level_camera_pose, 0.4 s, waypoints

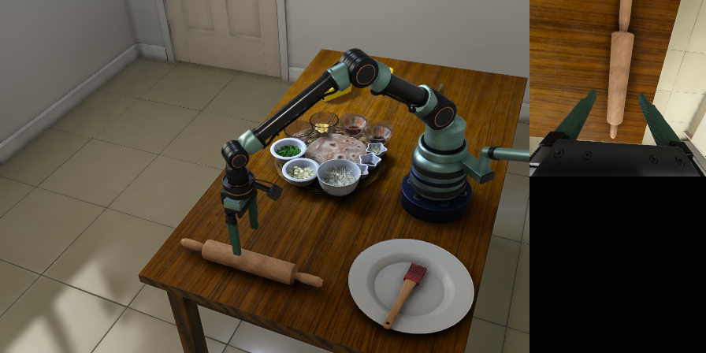R -112 911 914, 0 100 0, -42 0 -91, 78. Camera 1017, -5 63 78, 100 8 0
R472728479500600500458500409078

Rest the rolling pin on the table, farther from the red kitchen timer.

R472725479
